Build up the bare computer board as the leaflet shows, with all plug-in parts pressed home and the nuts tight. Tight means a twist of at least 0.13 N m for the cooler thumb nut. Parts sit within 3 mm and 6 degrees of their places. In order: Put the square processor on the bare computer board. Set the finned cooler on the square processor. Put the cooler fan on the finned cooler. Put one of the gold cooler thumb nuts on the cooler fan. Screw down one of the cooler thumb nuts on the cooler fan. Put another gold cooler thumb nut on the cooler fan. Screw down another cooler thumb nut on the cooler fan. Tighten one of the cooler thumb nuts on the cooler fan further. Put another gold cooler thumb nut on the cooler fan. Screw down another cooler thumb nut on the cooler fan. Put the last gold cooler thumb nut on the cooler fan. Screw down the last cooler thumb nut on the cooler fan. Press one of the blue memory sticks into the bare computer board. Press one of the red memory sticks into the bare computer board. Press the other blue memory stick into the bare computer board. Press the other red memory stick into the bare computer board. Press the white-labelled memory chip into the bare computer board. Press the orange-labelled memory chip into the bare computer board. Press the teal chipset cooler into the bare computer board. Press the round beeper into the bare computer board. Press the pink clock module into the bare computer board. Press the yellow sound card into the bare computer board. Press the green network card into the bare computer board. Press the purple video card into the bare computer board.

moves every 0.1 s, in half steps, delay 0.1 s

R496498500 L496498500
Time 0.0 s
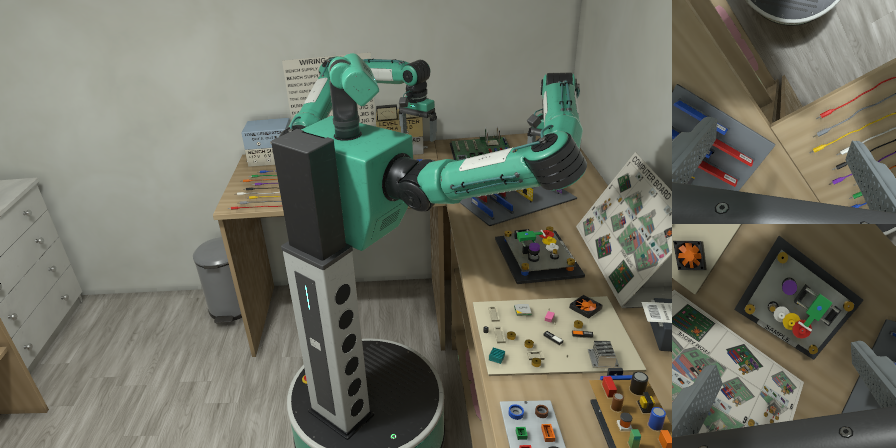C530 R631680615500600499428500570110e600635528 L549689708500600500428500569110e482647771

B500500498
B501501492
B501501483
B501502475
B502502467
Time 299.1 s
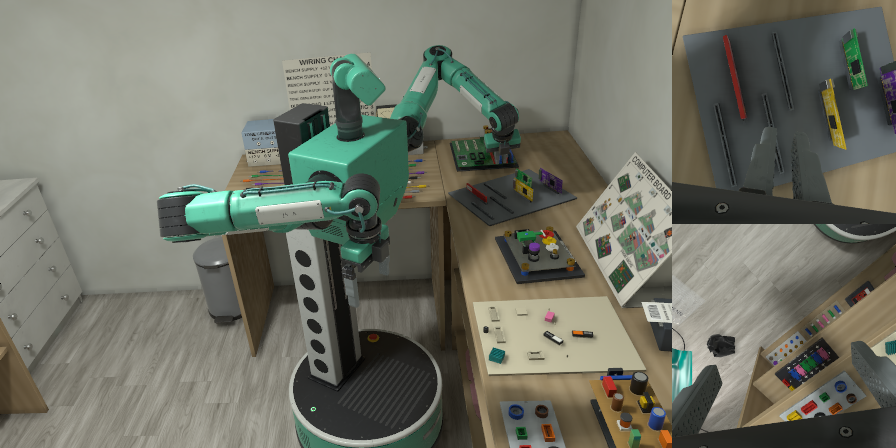C530 R498680492499600500557500582110e407635507 L620720713508591541600491501013e569644769

L480480545490486500500e432488518
L478486543490486500500e431496520
L477488541488486500500e434502517
L476492534486486500500e432506518
L476496532486486500500e436514517
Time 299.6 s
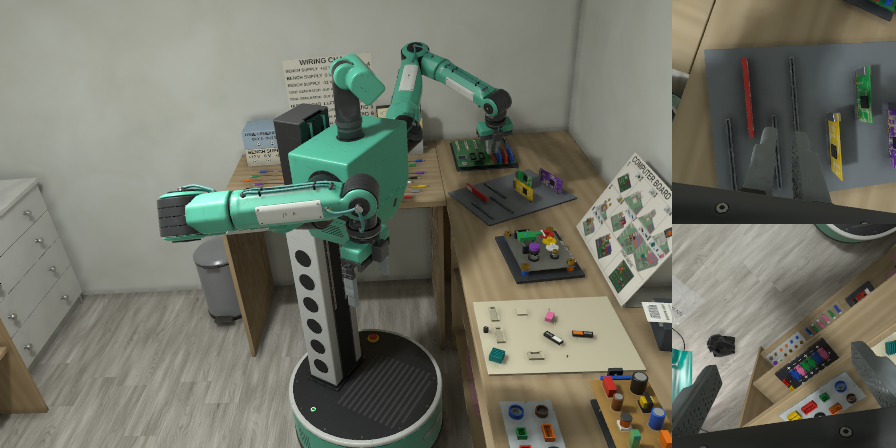C530 R498680492499600500557500582110e407635507 L614716725503595532599492514013e550643775

L475500528486486502500e440518516
L475504524484488501500e443520512
L476506522484490499500e443520510
L478506519486490500500e449522511
L479506515486490500500e456526508
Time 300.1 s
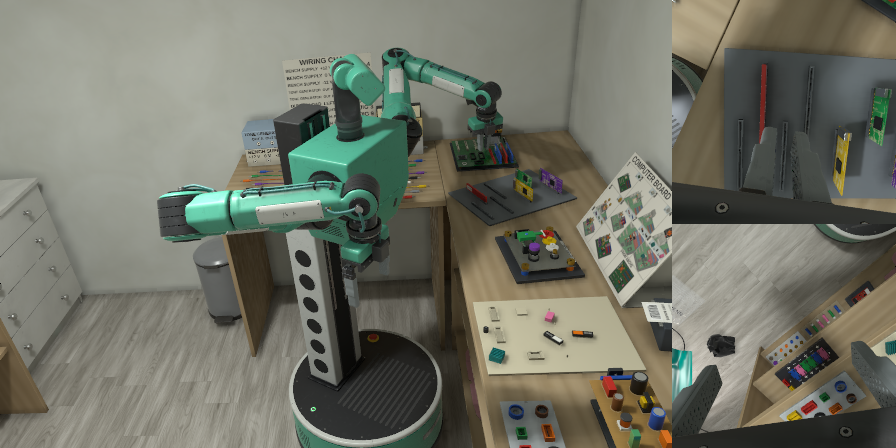C530 R498680492499600500557500582110e407635507 L608717731500598517596495526013e535648778

L482508511486492500500e458524507
L482508509486492500500e463522504
L484506507488492498500e467520502
L487506506490494498500e471520503
L489506504492496499500e477516502
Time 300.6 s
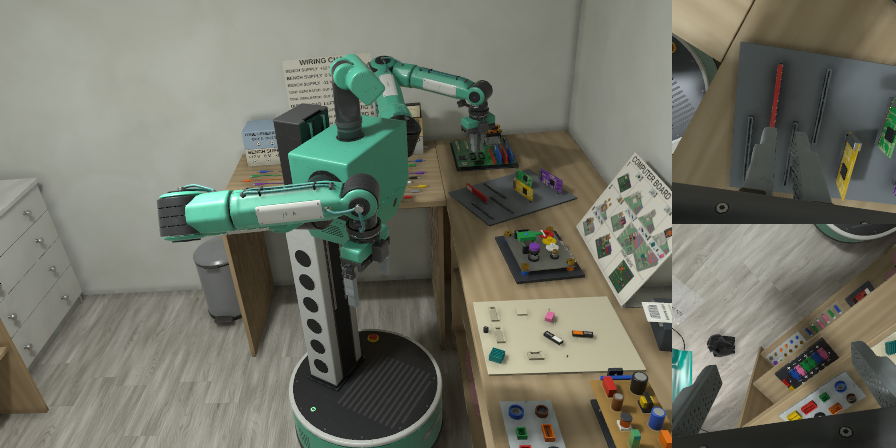C530 R498680492499600500557500582110e407635507 L604719734500600506594498534013e526653779

L491506503494498501500e487514502
L494504501494498501500
L496502501
hold
hold
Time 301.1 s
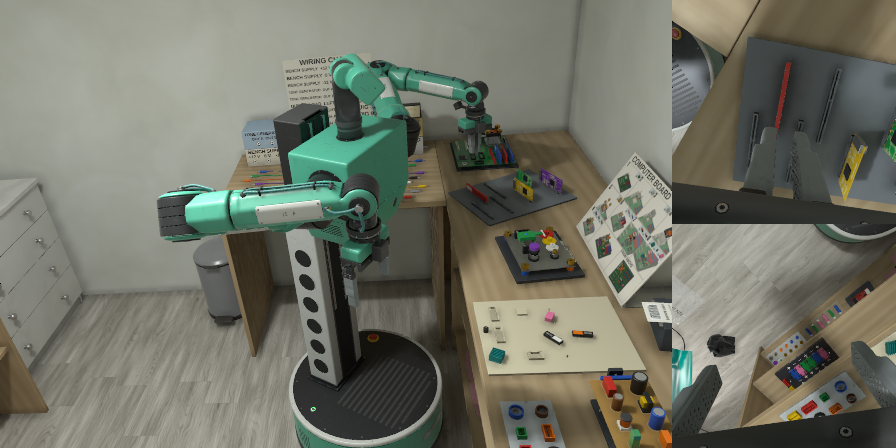C530 R498680492499600500557500582110e407635507 L602721734500600500593500536013e522656780

L498502500500500500510
L498520500
L500544502
L500566502e514510502
L500580502e515514505
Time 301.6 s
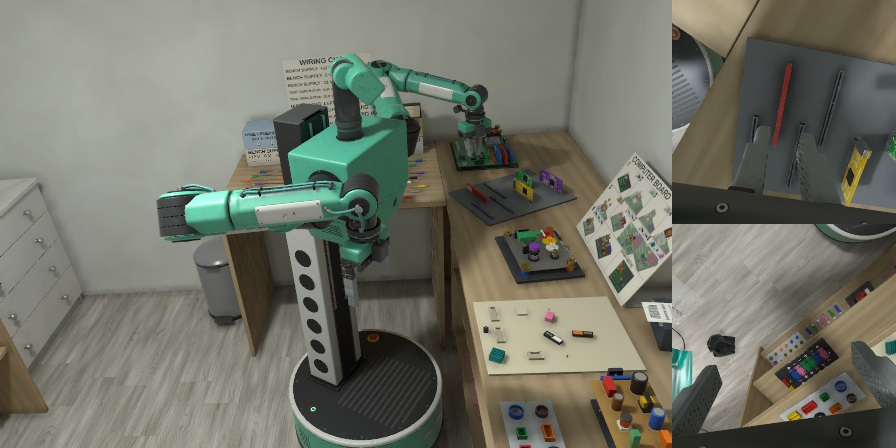C530 R497680492499600500557500582110e407635507 L602727734500600500593500536023e524657780

L498580500500500498500e520512503
L498570500e520508503
L498556500e518506503
L498540502
L498520502
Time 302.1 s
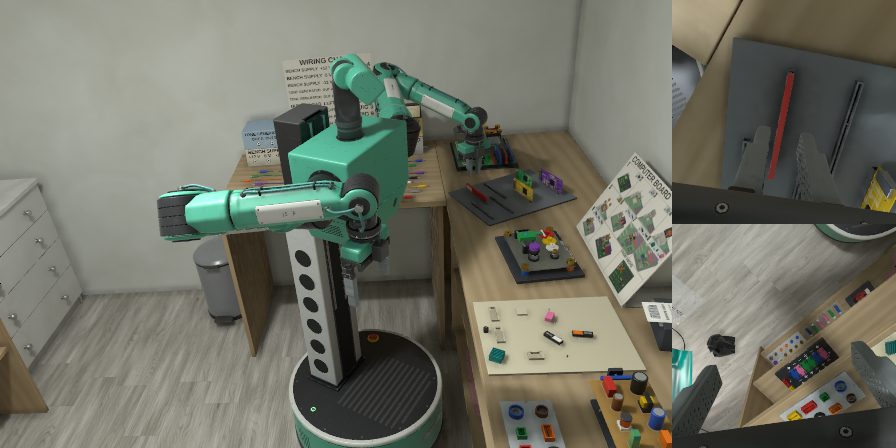C530 R498680492499600500557500582110e407635507 L602745734500600500593500536023e528660781

hold
hold
hold
L504518490
L507536481
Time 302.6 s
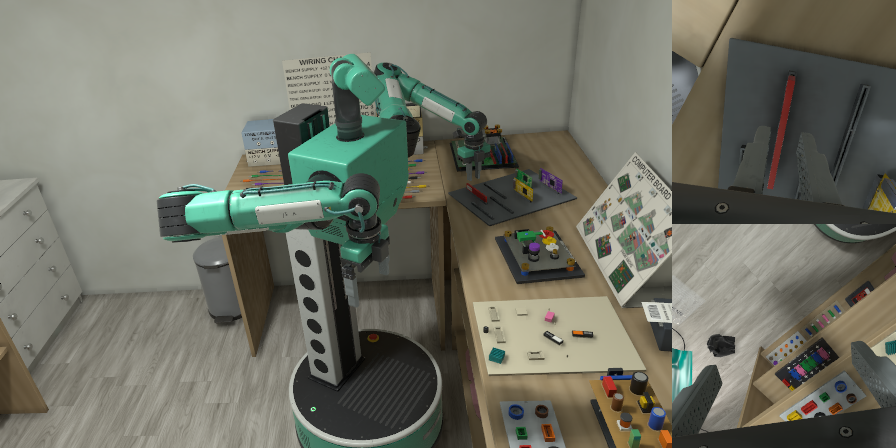C530 R497680492499600500557500582110e407635507 L602750733500600500593500536023e531660781

L507544481
L504542489e528514503
L501532494
L500522498
L498512502
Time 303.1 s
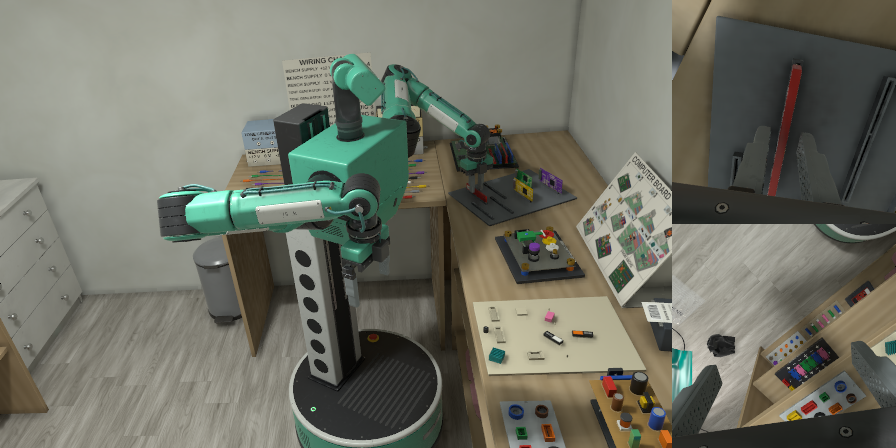C530 R498680492499600500557500582110e407635507 L604759730500600500593500536023e538663781

hold
hold
hold
L500498500500500500476
hold
hold
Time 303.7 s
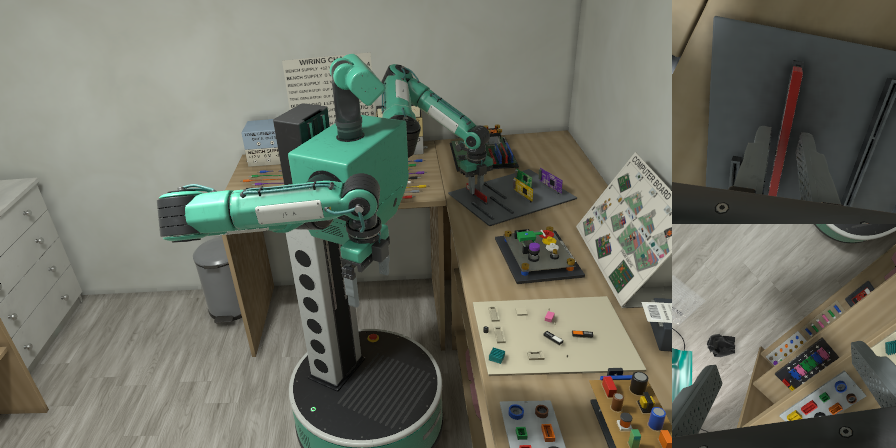C530 R498680492499600500557500582110e407635507 L604760730500600500593500536013e539663781

hold
L498488500
L498470500
L503462515
L513464539500504498500e472496499
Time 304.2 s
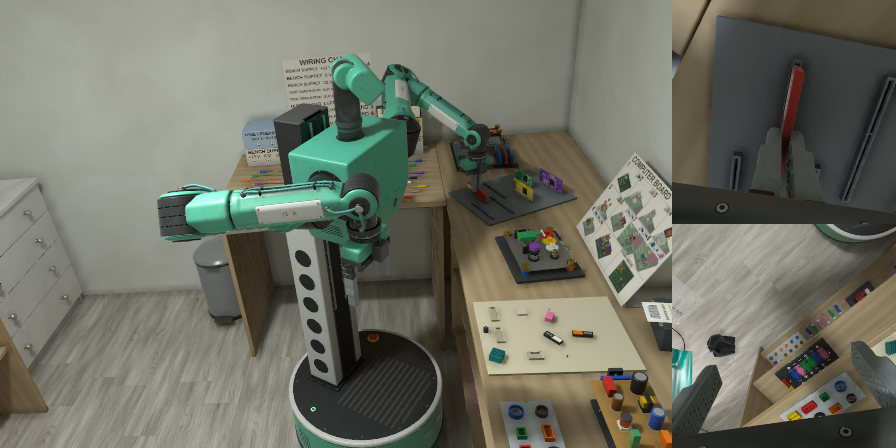C530 R498680492499600500557500582110e407635507 L604756730500600500593500536005e536661781

L525472563500508498500e474498499
L534480583500510500500e480498500
L542488599500514500500e490504500
L546494608500518500500e500504500
L545496612500520500500e506506501
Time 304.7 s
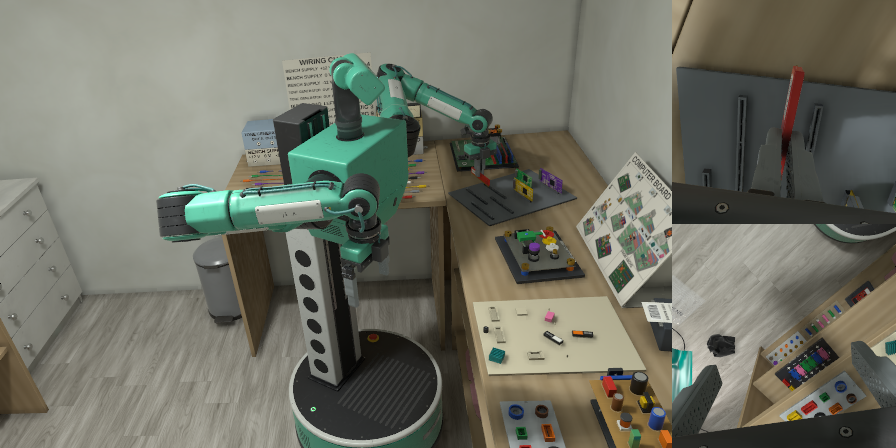C530 R498680492499600500557500582110e407635507 L613751751500600500596500527005e532662781

L545498614502522500500e518508501
L547500612502522498500e524514502
L547500612502522498500e530516501
L545500612502522498500e538520501
L544502607502520500500e543522499
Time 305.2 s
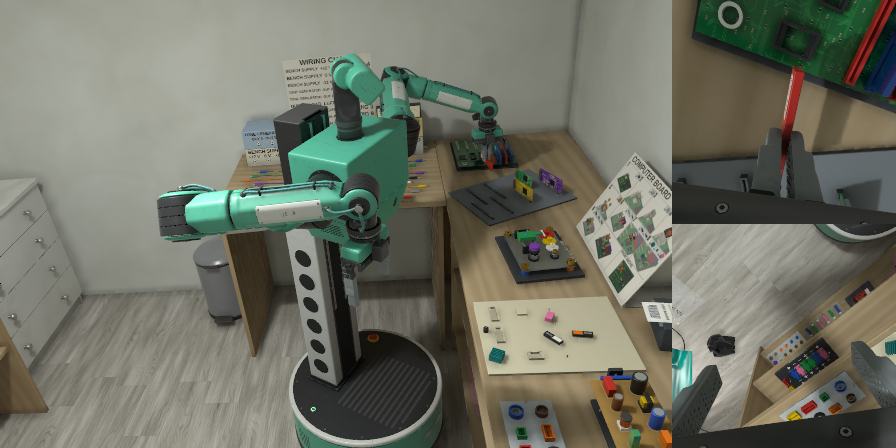C530 R498680492499600500557500582110e407635507 L626751781500600500600500507005e539666781

L542502599502516500500
L536502585502512500500
L527506568502508498500
L518508548502506498500
L511506528
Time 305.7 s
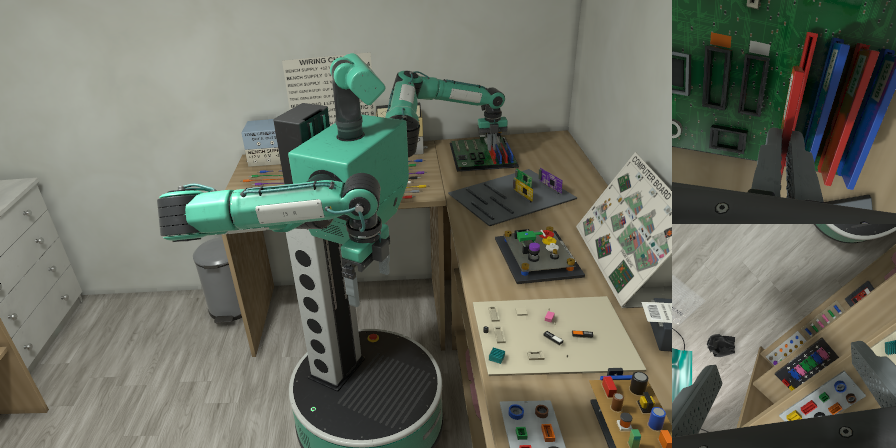C530 R498680493499600500557500582110e407635507 L635752804500600500600500495005e550670781

hold
L500498502
hold
hold
L498504502498500500500
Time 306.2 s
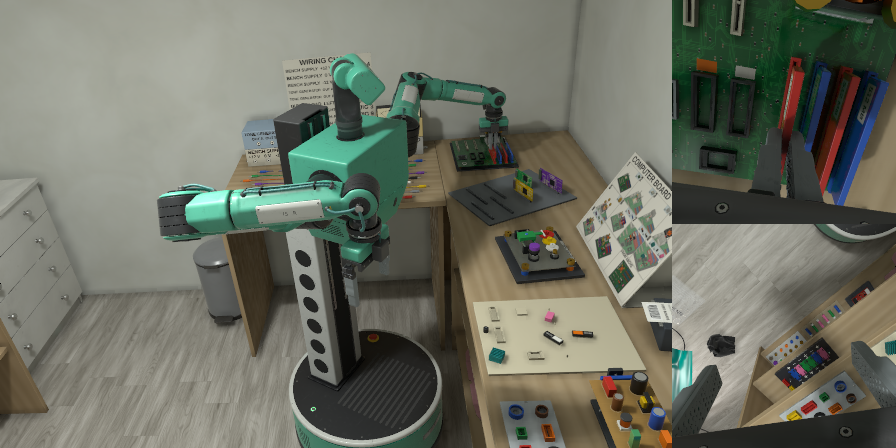C530 R498680492499600500557500582110e407635507 L636753807500600500600500494005e551671780

L498512502
L498512502
L498508500500500498500
L498510500
L498510500
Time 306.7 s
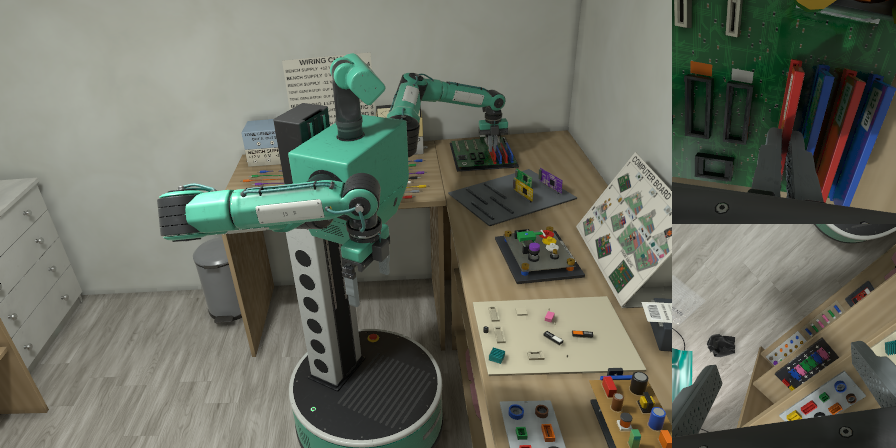C530 R498680493499600500557500582110e407635507 L636756807501600500600499494005e552672780

L498506500
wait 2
L498512500
L498522500
L498532500
L498538500
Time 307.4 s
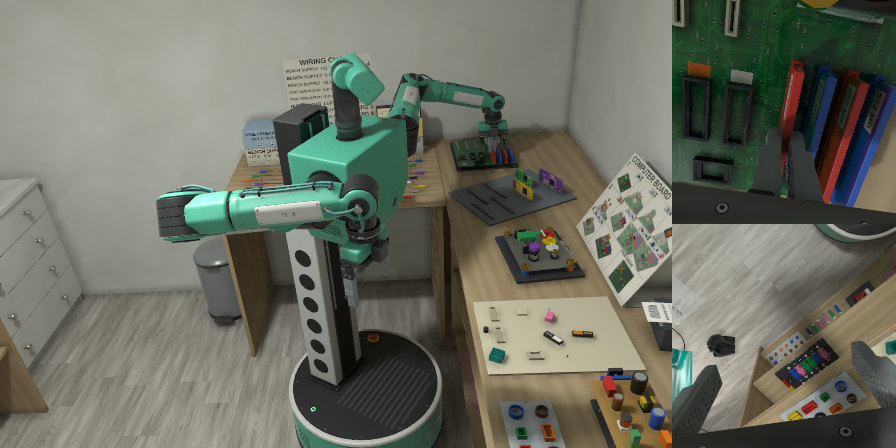C530 R497680492499600500557500582110e407635507 L636757807502600500600498494005e553672780

hold
hold
hold
hold
L498526500
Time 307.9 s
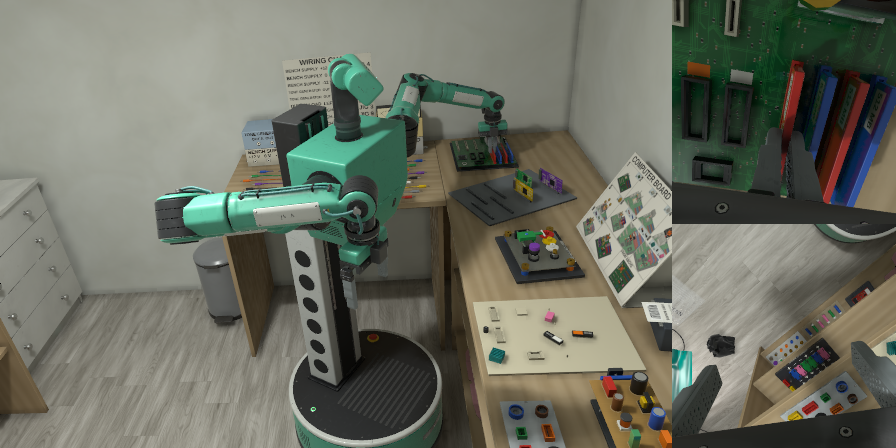C530 R497681492499600501557500582110e407635507 L636757807502600500600498494005e553672780

L498512500
L500504500
L498498500
L498496500
hold
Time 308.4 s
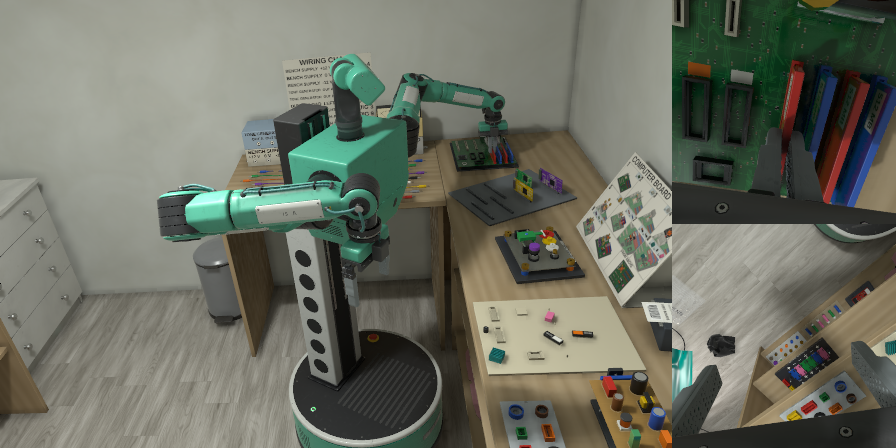C530 R498680493499600500557500582110e407635507 L636757807501600500600499494005e552672780

hold
L498496500500500500510
L498496500500500500508
hold
hold
L498488500
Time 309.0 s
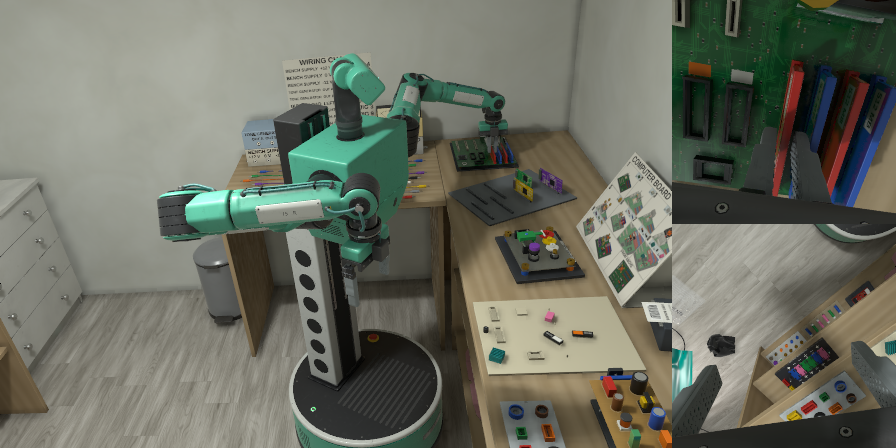C530 R498680492499600500557500582110e407635507 L636757807501600500600499494013e552672780

L500468500
L498448489
L495436473500498500500
L492438444500496500500e469482503
L491450411500496500500e469482503
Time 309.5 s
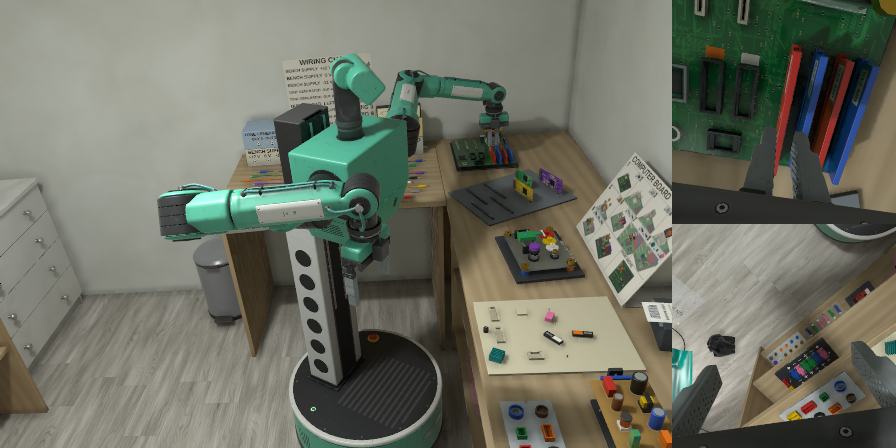C530 R498680493499600500557501582110e407635507 L636744801501600500600499496013e547668781

L489464388500496500500e469486503
L487478376498494500500
L486490370498492500500
L487496368498492502500
L487500368498492502500
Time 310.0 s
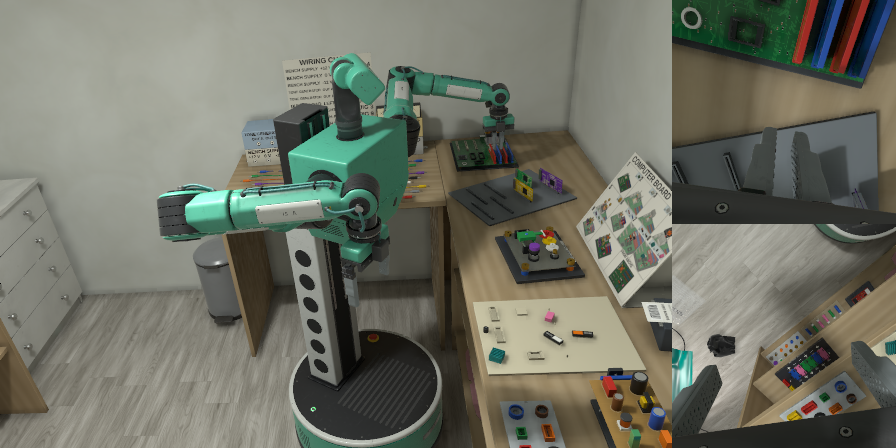C530 R498680492499600500557500582110e407635507 L633738768501600500600499501013e543664781

L487500368498492500500e521504498
L487500368500492500500e529508497
L487500368500492500500e544508493
L487500368498490502500e554510491
L487498368498490502500e561514490
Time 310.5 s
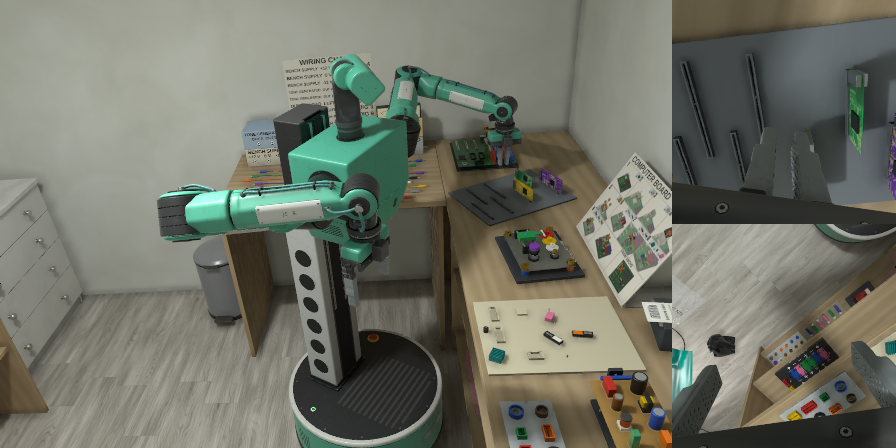C530 R498680492499600500557500582110e407635507 L630738733501600501600499510013e552665780

L486500370498490500500e570516484
L486500370498490500500e579522479
L486500370498488502500e588528475
L486498370500488500500e600534463
L486500372500488500500
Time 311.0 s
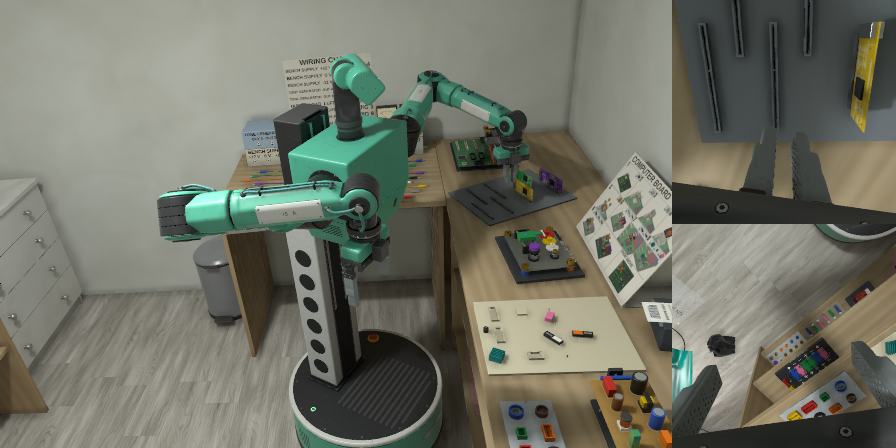C530 R498680492499600500557500582110e407635507 L627739697501600500598499520013e575672773

L486498372500488500500
L488498372500488500500
L488498370498488500500
L486500370498488502500
L486500372500488500500
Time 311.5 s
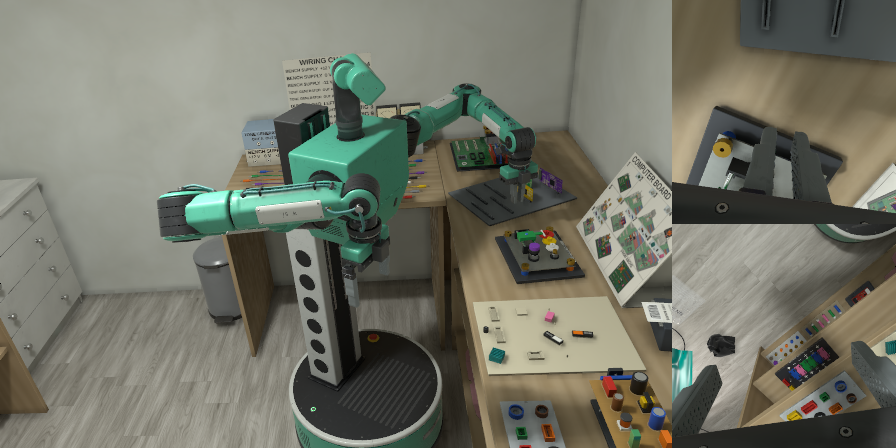C530 R498680492499600500557500582110e407635507 L624739662500600500595499531013e604682752

L486498372500488500500
L486498372498488500500e580528378
L486498372498488500500e571520376
L488498372500488500500
L488498372500488500500
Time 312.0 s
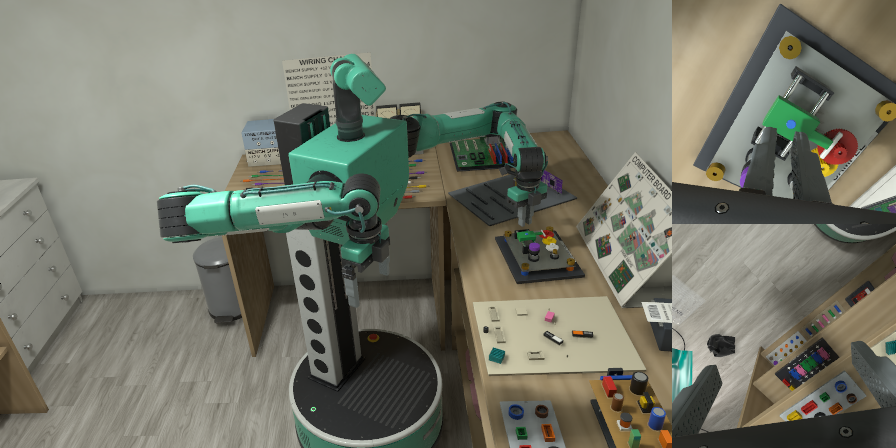C530 R498680492499600500557500582110e406635507 L621739626500600501591499541013e625689718

L488500372498490500500
L488500372498490500500
L488498372498490500500e517506367
L486498372498492500500e507502365
L488498372498492498500e499500370
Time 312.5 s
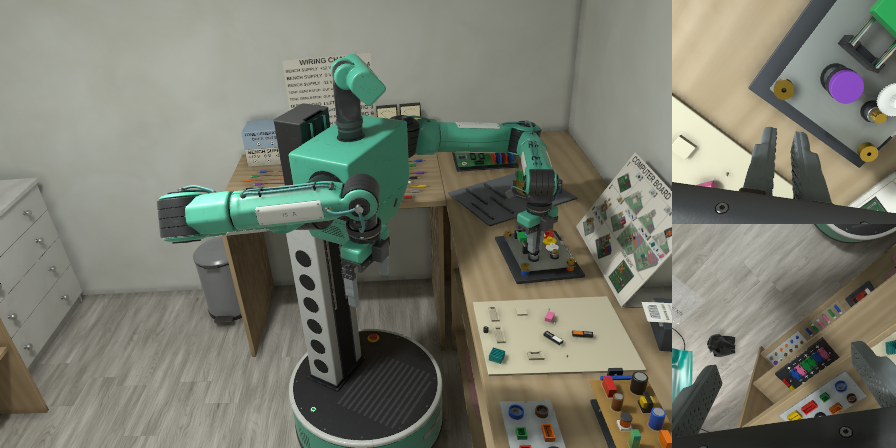C530 R498680492499600500557500582110e406635507 L617738591500600501587500550013e632692682

L488500372498492498500
L490500372498492500500
L490502374498492500500
L490504374498494500500
L491514379498494500500e455496385
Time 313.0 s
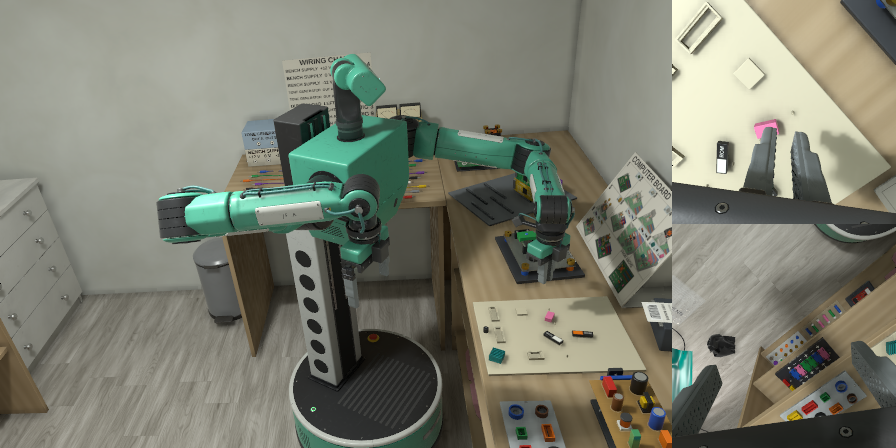C530 R498680492499600500557500582110e406635507 L614739559500600501583500556013e627693654

L493524387498494498500
L496536410498496498500
L497546438
L500546465498498500500
L502538486
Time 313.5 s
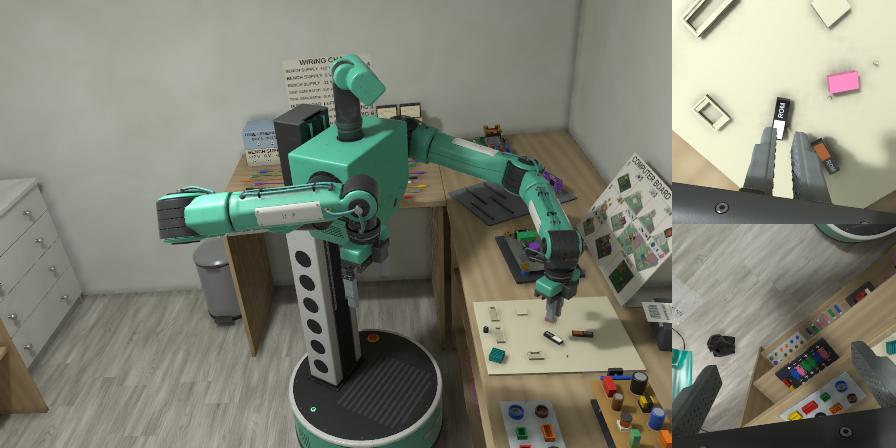C530 R497680492499600500557500582110e406635507 L612749533500600501581499559013e613695626

L502524498
L500508502
hold
hold
hold
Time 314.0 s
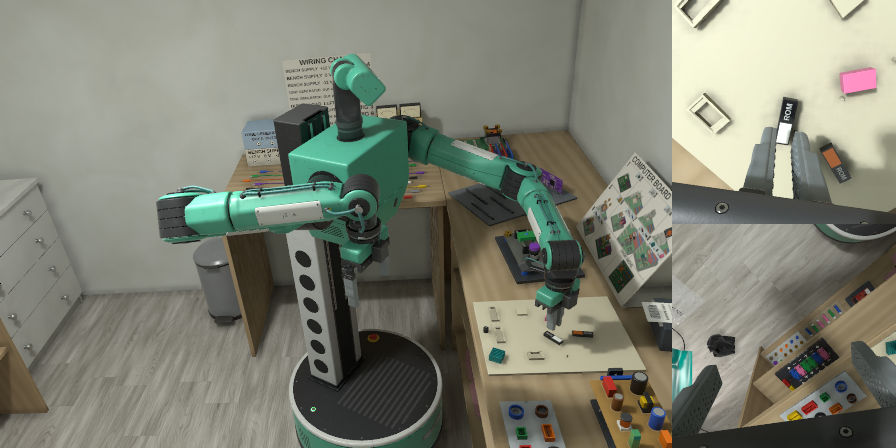C530 R497680492499600500557500582110e406635507 L612753532500600501580500559013e613697625

hold
hold
L501498504
hold
L501498504
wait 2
L499500504498500500518
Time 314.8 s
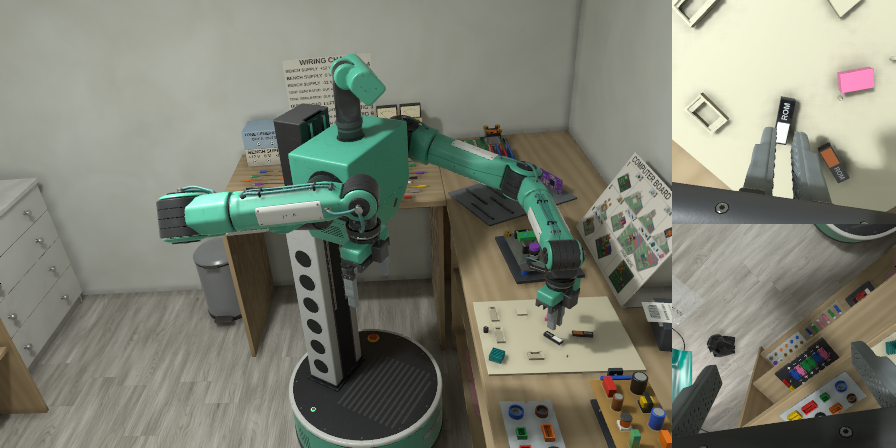C530 R497680492499600500557500582110e406635507 L612753533500600501580500559013e613697626

L499506504
L502526502
L502546502
L500544502
L500528502
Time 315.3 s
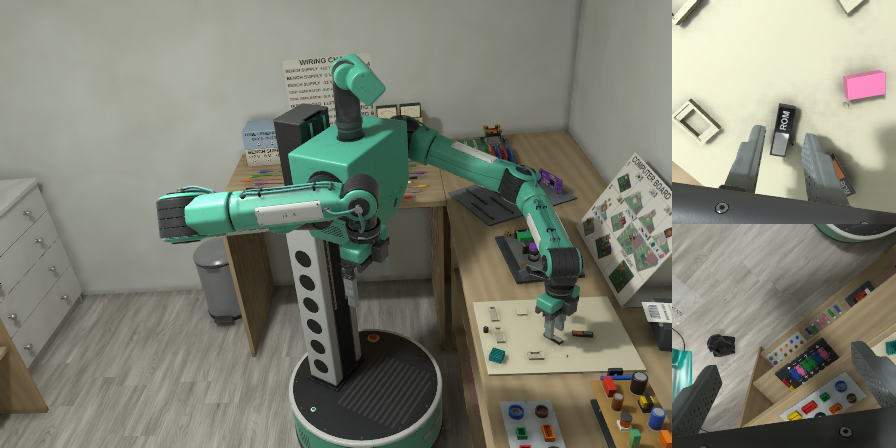C530 R498680492499600500557500582110e406635507 L613761533500600500580500559031e612701626

L499512504e498500498
hold
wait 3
L500498502
L500498502500500498468
hold
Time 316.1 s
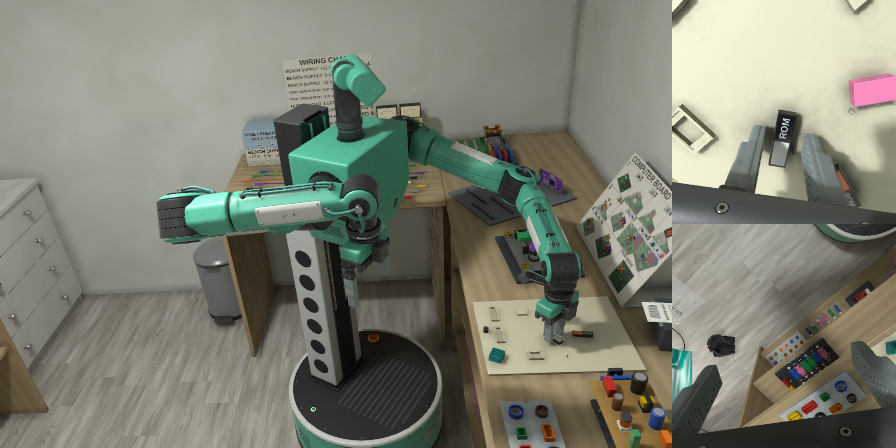C530 R497680492499600500557500582110e406635507 L613762533500600500580500559031e612701626

hold
hold
L500486502
L500466502
L501440508
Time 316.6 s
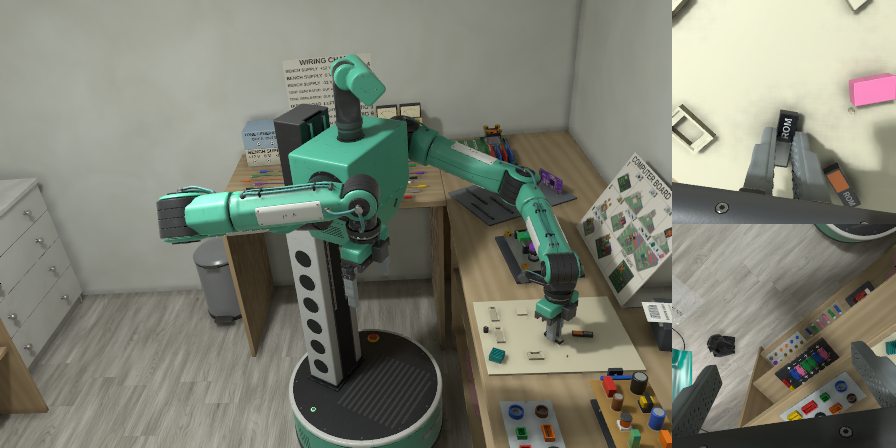C530 R498680492499600500557500582110e406635507 L613762533501600500580499559013e612701626

L501416518500498500500
L501406541500494502500
L502406567500488502500e541462556
L503424596500482500500e549470582
L505446619500478500500e549484600
